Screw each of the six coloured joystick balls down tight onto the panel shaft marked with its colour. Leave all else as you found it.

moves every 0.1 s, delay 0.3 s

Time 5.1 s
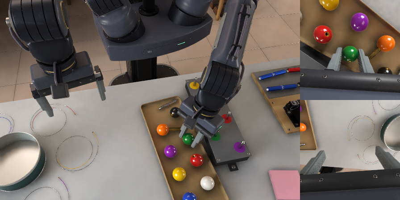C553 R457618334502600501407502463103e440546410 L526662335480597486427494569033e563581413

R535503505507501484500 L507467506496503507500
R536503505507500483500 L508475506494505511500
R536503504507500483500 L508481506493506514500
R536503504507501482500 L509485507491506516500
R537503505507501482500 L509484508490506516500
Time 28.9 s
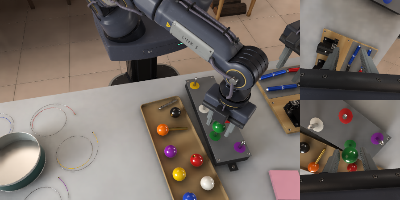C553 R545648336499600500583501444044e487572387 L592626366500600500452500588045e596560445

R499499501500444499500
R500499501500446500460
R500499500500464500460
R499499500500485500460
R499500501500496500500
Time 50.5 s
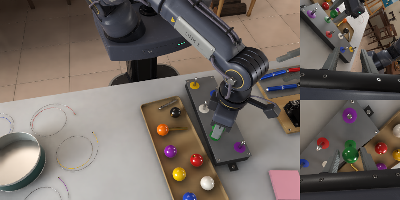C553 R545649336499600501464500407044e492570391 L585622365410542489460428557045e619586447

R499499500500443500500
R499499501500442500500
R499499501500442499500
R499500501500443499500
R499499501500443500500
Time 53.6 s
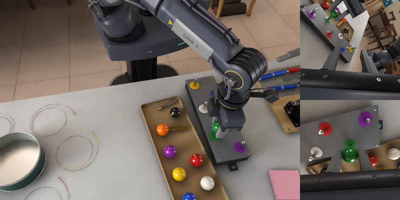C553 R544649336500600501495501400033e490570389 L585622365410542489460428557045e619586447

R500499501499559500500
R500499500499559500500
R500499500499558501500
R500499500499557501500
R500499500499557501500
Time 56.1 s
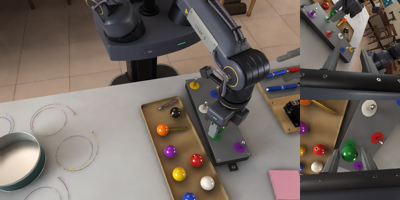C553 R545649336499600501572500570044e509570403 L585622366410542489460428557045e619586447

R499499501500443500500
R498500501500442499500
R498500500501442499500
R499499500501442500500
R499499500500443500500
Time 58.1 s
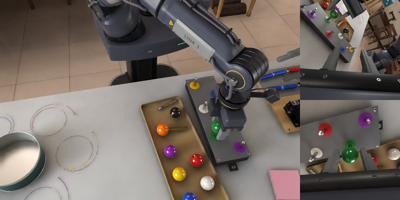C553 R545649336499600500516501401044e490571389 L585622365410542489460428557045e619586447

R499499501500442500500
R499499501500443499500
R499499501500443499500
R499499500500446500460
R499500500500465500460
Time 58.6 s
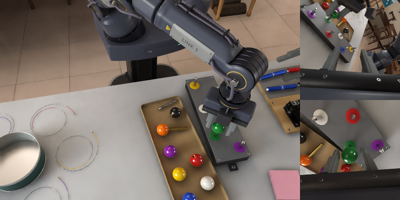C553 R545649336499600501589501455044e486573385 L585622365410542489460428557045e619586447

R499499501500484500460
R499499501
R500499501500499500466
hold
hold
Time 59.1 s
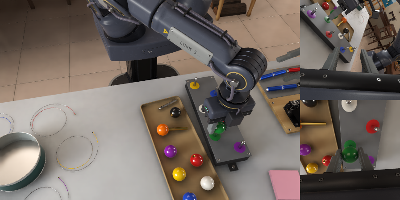C553 R545649336499600500596501527034e484575383 L585622365410542489460428557045e619586447

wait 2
R500499501500523500500
R500499501500546500500
R500499501500557500500
R500499501499558500500
R500499501499558500500
R500499501499557500500
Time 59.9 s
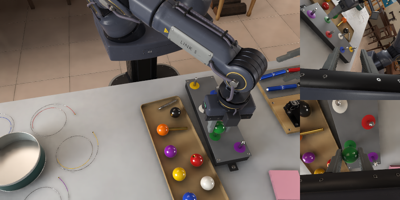C553 R545649336499600501600501496033e485574384 L585622366410542489460428557045e619586447

R500499501500558500500
R500499501499559500500
R500499501499558500500
R500499501500558500500
R500499501499558500500
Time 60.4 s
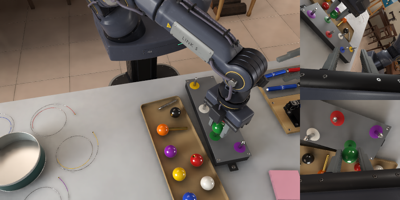C553 R545649336500600501548501412033e488572387 L585622365410542489460428557045e619586447

R500499501499559501500
R500499501499557501500
R500499501499557500500
R500499501499557500500
R500499501499557501500
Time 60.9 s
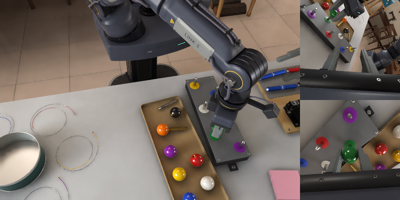C553 R545649336500600501457501410033e493570391 L585622365410542489460428557045e619586447

R500498501499558501500
R500498501499558501500
R500498501499558501500
R500498501500558501500
R500498501500557501500
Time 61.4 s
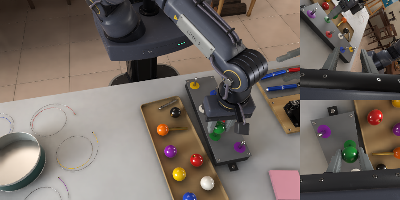C553 R545649336500600501400500500033e497569394 L585622365410542489460428557045e619586447

R500498501500558501500
R500498501500558501500
R500498501500558501500
R500498501500558500500
R500498501499557500500
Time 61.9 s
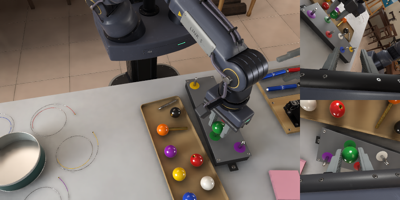C553 R545649336500600501441499581033e502568398 L585622365410542489460428557045e619586447

R500498501499558500500
R500498501499555500511
R500498501499535500500
hold
R500498501499502500500
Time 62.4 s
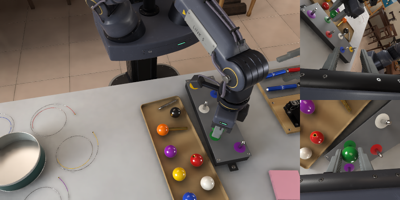C553 R545649336500600501549499587033e507570401 L585622365410542489460428557045e619586447

hold
hold
R498500500500496500500
R498500500500477500500
R498499501500457500500
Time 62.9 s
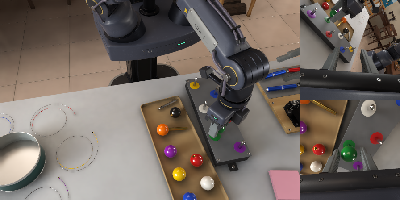C553 R545649336500600501574500568044e509570403 L586622366410542489460428557045e619586447

R498499501501447500500
R498499500501445500500
R499499500500444500500
R499499501500443499500
R499500501501444499500
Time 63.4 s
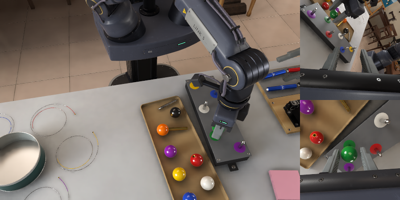C553 R545649337499600501532499595044e506569401 L585622366410542489460428557045e619586447

R498500500501445500500
R499499500500445500500
R499499501500444499500
R499499501501444499500
R499500501501444500500
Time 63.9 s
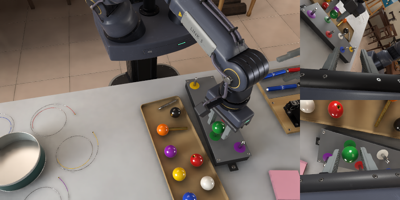C553 R545649336499600501437499578044e501569397 L585622365410542489460428557045e619586447

R499499500500444500500
R499499501500445500500
R499499501500445499500
R499499501501444499500
R498499500501443500500
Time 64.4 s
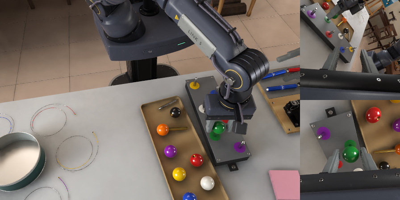C553 R545649336499600501400499498044e496569394 L585622365410542489460428557045e619586447

R499500500500444500500
R499500501500445500500
R499499501500444500500
R499499501500445500500
R499499501501443499500
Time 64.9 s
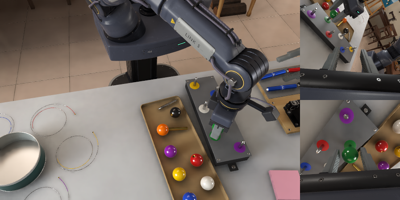C553 R545649336499600501457500410044e492570390 L585622365410542489460428557045e619586447

R499500501501444499500
R499500500500444499500
R499500501500445500500
R499499501500444500500
R499499501500444500500
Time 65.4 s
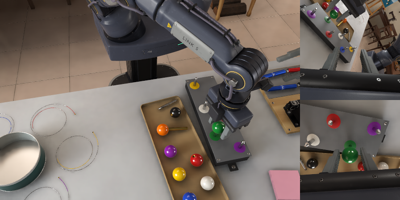C553 R545649336500600501553501415044e488572387 L585622365410542489460428557045e619586447

R499499500500448499460
R499499501500465499460
R498499501500484500460
R499499501500496500500
R500499501500500500465
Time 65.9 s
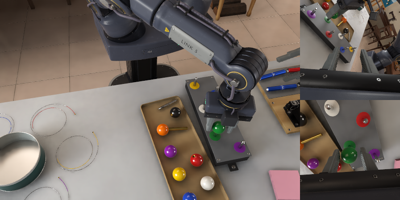C553 R545649336499600500600501498044e485574384 L585622366410542489460428557045e619586447

R500499501500500500500
hold
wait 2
R500499501500523500500
R500499501500547500500
R500499501500557500500
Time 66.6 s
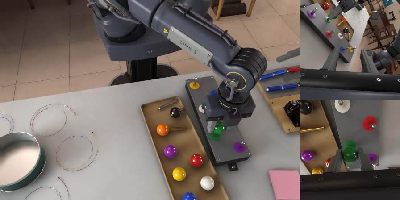C553 R545649336499600501599501512033e484575384 L585622365410542489460428557045e619586447

R500499501499559500500
R500499501499558500500
R500499501499558500500
R499499501500558500500
R499499501500559500500
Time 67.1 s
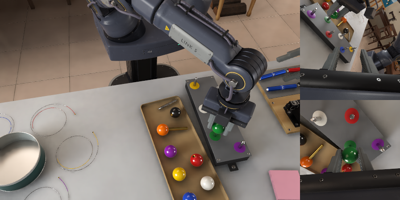C553 R545649336500600501582501443033e486573386 L585622365410542489460428557045e619586447

R499499501499557501500
R499499501499557501500
R499499501499558500500
R499499501499559500500
R499499501499558501500
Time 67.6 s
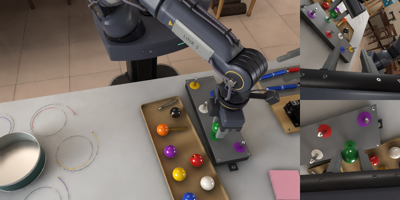C553 R545649336500600501491501400033e490570389 L585622365410542489460428557045e619586447

R499499501499559501500
R499499501499558501500
R499499502499559501500
R499499502500558501500
R500499502500558501500
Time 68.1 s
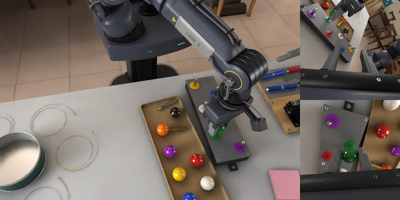C553 R545649336500600501410500457033e495569393 L585622365410542489460428557045e619586447

R500499502500558501500
R500499502500558501500
R500499502500557501500
R500499501500558501500
R500499501500559500500
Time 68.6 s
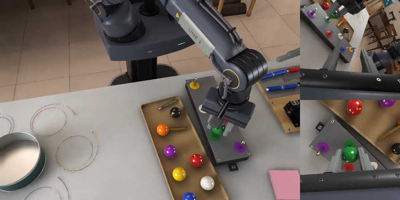C553 R545649336500600501418500557033e499568396 L585622365410542489460428557045e619586447

R499499501500559500500
R499499501500560500500
R499499501499556501500
R498499502499537501500
R498499502500516500500
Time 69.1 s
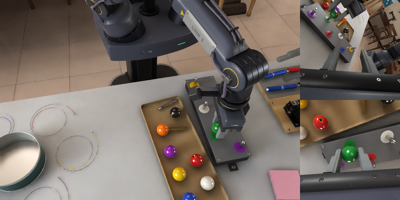C553 R545649336500600501506499600034e505569400 L585622366410542489460428557045e619586447

hold
hold
R498499502501501500511
hold
hold
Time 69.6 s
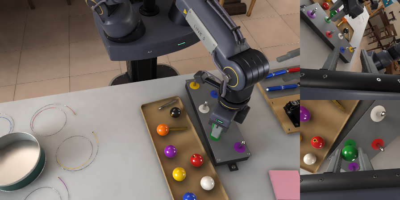C553 R545649336500600500556500583033e507569402 L585622365410542489460428557045e619586447

hold
hold
hold
hold
hold
hold
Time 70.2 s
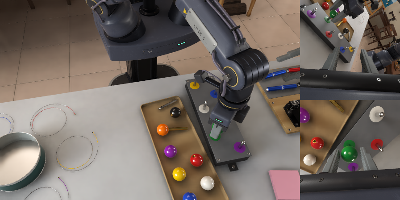C553 R545649336500600501556500583045e507569402 L585622366410542489460428557045e619586447

hold
R498500500
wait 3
R499493501500497500500
R498486501500493500500
R498476500500488499500
R497471498500485498500
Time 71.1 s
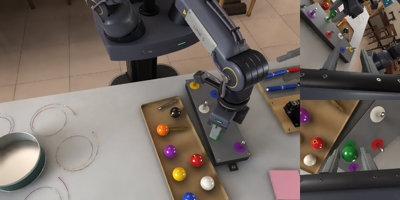C553 R545649336500600501556499583045e507570402 L585622365410542489460428557045e619586447

R490478493499485496500
R483491487498485492500
R474505480497486488500
R470514476497488486500
R469518475496489485500
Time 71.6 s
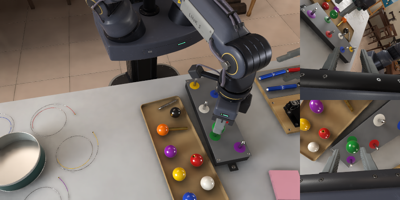C553 R542639334503600500536499593045e503566402 L586622366410542489460428557045e619586447

R471517477496490486500
R477512483497493489500
R485508489498495493500
R493503495498497496500
R497501499
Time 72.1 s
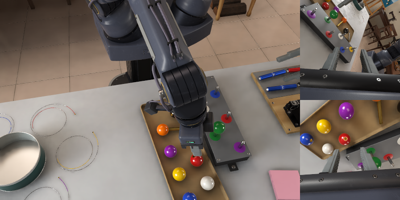C553 R529645323526597497516499599045e486562394 L585622365410542489460428557045e619586447

hold
hold
R502503500500499502500
R505508500500498505500
R508518500501497507500
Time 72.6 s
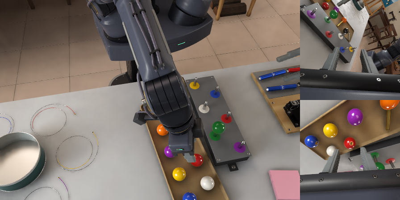C553 R525648320533594496511500599045e481563391 L585622366410542489460428557045e619586447

R509525500500497506500
R509529500500498504500
R507525500
R503517500
R501510501
